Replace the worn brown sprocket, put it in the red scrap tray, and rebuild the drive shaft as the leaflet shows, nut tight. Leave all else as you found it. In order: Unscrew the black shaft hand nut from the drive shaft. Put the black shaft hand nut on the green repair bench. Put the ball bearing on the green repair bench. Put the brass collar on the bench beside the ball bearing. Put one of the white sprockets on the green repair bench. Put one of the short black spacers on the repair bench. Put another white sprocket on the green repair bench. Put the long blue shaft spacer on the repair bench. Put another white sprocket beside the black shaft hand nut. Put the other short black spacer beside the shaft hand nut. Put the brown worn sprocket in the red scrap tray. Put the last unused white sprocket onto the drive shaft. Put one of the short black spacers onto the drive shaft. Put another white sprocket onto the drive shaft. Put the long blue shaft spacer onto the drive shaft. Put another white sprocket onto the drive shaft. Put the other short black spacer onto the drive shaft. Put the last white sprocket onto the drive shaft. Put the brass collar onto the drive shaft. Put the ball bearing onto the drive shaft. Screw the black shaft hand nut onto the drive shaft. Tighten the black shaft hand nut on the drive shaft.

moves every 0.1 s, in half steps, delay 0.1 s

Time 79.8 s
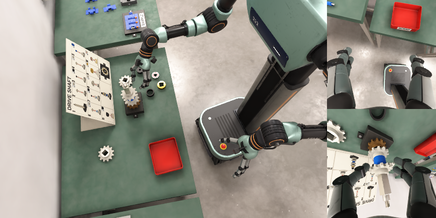C567 R450745393467580450571487431053t500464645i512535647m488534646e545703448 L552737296453587483466500594126t500575645i512426647m488426647e659688312

R456498454t500504500i500496500m500496500
R465510461t500508500i500493500m500493500
R475510473t500504499i500497499m500497499
R485510484t500502500i500497500m500497500
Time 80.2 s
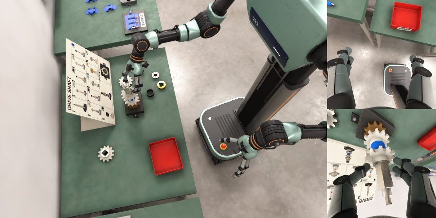C567 R441743385467580450571486431048t500467645i512532647m488532647e536700439 L552737296453587483466500594126t500575645i512426647m488426647e659688312

R493510490t500504500i500495500m500495500
Rm500496500
Rt500499500i500495500m500495500
Rt500502500i500498500m500499500
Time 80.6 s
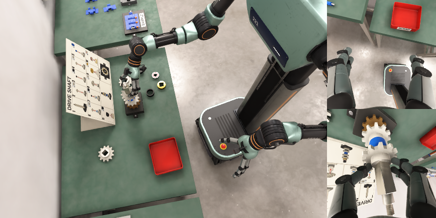C567 R439745382467580450571486431041t500470645i512529647m488527646e534699436 L552737297453587483466500594126t500575645i512426647m488426647e659688312

R500500500t500505499i500496499m500498500
Rt500510498i500494498m500496499
Ri500493498
R503496501t500510498i500491498m500495499
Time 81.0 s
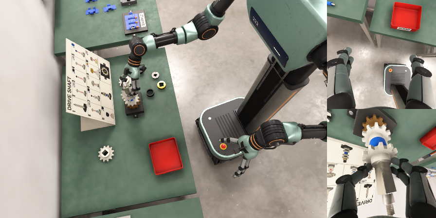C567 R439745382467580450571486431038t500471645i512529647m488524646e534698436 L552737296453587483466500594126t500575645i512426647m488426647e659688312

R502480499
R502460499
R502434499
R502416499i500490498
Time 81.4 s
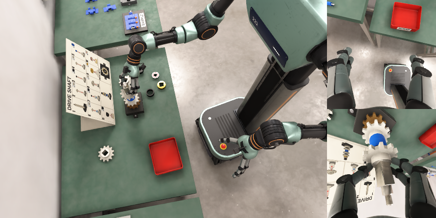C567 R439741382467580450571486431035t500472645i512529647m488520645e534698436 L552737297453587483466500594126t500575645i512426647m488426647e659688312

R502406499
R502402499
R502410499
R506424498
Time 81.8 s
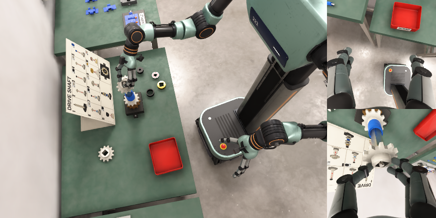C567 R439722382467580450571486431035t500473645i512529647m488520645e531697437 L552737297453587483466500594126t500575645i512426647m488426647e659688312

R523444495500496500500
R542466492500494500500
R562488486500494500500
R576504482500492500500
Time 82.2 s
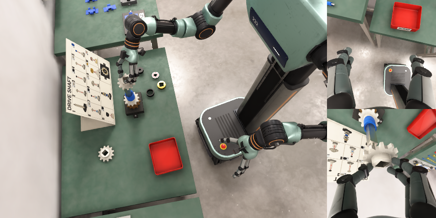C567 R444712380468580449573487433035t500473645i512530647m488520645e531697436 L552737296453587483466500594126t500575645i512426647m488426647e659688312

R573530481499490498500
R564554485500488500500
R547578488500488500500
R536596493500488500500
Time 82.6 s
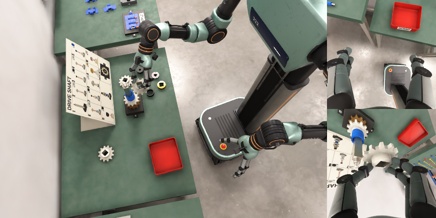C567 R459720377472580447578487438035t500473645i512530647m488520645e543702434 L552737296453587483466500594126t500575645i512426647m488426647e659688312

R532608494499488498500
R532606494500488500500
R532604494500490500500
R533604495500490500500
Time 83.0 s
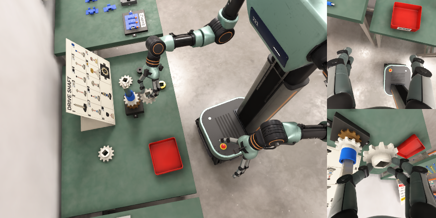C567 R465743375477580445583486446035t500473645i512530647m488520645e552705434 L552737296453587483466500594126t500575645i512426647m488426647e659688312

R528604496500490500500
R527606497500490500500
R519594497498492501500
R513584499
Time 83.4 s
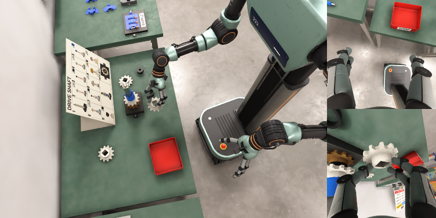C567 R471765374481580443586486452035t500473645i512530647m488520645e556705434 L552737296453587483466500594126t500575645i512426647m488426647e659688312

R506564501
R504546502
R501528502
R501516502
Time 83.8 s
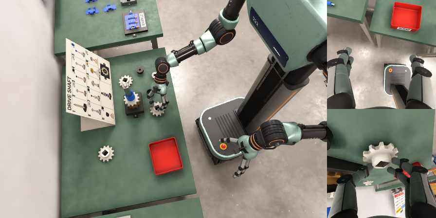C567 R472778373482580442587486453035t500473645i512530647m488520645e553705433 L552737296453587483466500594126t500575645i512426647m488426647e659688312

R501506502
hold
hold
R501496502t500505499i500492499
R501494502t500502500i500497500
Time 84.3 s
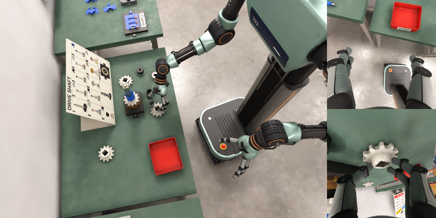C567 R472780373481580442587486453035t500473645i512530647m488520645e552705433 L552737296453587483466500594126t500575645i512426647m488426647e659688312

R503494501t500499500i500501500m500501500
R503492501t500498500i500502500m500502500
R503482501t500497499i500503499m500504500
R499468503t500496499i500504499m500505500
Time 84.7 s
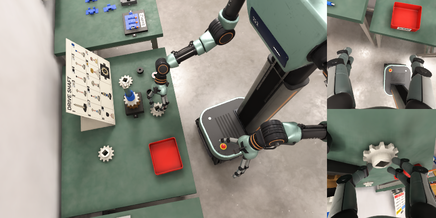C567 R472779373481580443587486452038t500471646i512531647m488521645e553705433 L552737296453587483466500594126t500575645i512426647m488426647e659688312

R494448509500502500500t500493500i500505500m500512501
R485428517500504500500i500502500m500511501
R467422531500510500500m500509501
R452428543500518500500
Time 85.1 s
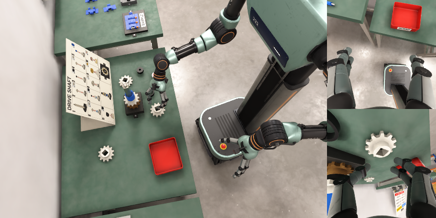C567 R470769375480580443586486451050t500465645i512536647m488530646e555705435 L552737296453587483466500594126t500575645i512426647m488426647e659688312

R440436551500522500500
R438440552500520500500
R440442551500520500500m500501500
R444450543500518500500
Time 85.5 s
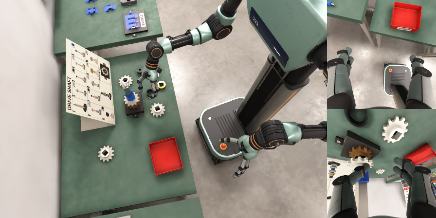C567 R458755384473580446579486440054t500464645i512535647m488534647e549704442 L552737296453587483466500594126t500575645i512426647m488426647e659688312

R448466522500514500500
R451482501500510500500
R454500477
R458510465t500504500i500496500m500496500
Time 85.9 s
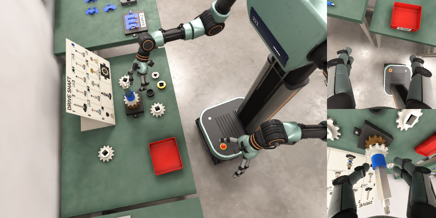C567 R447748390468580449572486432054t500464645i512535647m488535647e541702444 L552737297453587483466500594126t500575645i512426647m488426647e659688312

R469512467t500508500i500492500m500493500
R480510477t500504500i500497500m500497500
R489508486t500502500i500497500m500497500
R495506492t500505500i500494500m500495500
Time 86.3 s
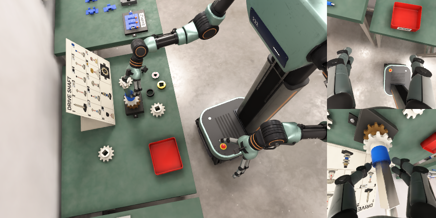C567 R440751383468580450572486432044t500469646i512530647m488530647e534699437 L552737296453587483466500594126t500575645i512426647m488426647e659688312

R498504497i500494500
Rt500505500m500495500
Rt500502499i500497499m500499500
Rt500505498i500494498m500498499
